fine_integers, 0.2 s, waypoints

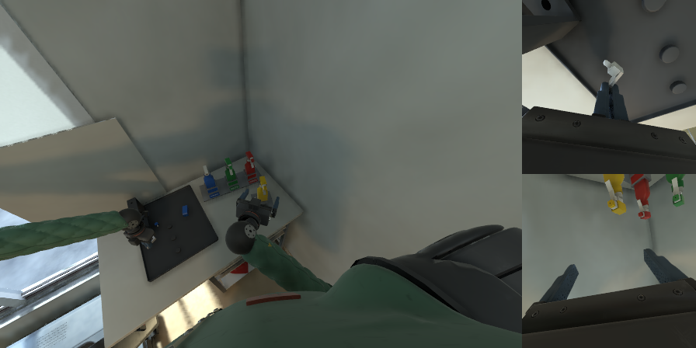R 491 -130 348, 78 -52 -36, 56 83 0, 110. L 574 410 46, -13 6 -99, -47 -88 1, 4. Base. Camera 135 -18 901, 63 -19 -75, -29 -96 0
49100,-13022,34842,5733,18679,-3927,11000,57384,41036,4647,-30178,7503,2203,355,0,0,0

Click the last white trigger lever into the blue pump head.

49081,-12965,34844,5795,18761,-3970,11000,58284,39646,5825,-31618,2874,1968,0,-2,8,5
